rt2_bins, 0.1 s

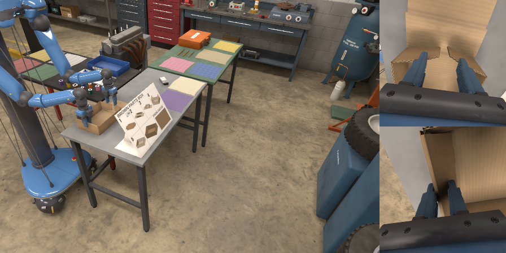R 506 21 64, 0 0 -100, -3 100 0, 23. L 499 273 83, 1 0 -100, 100 3 1, 54. Base. Camera 1580 -881 1093, -29 72 -62, 91 42 6

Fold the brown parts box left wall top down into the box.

0 129 128 127 128 121 128 191 128 128 128 128 128 128 103 128 128 128
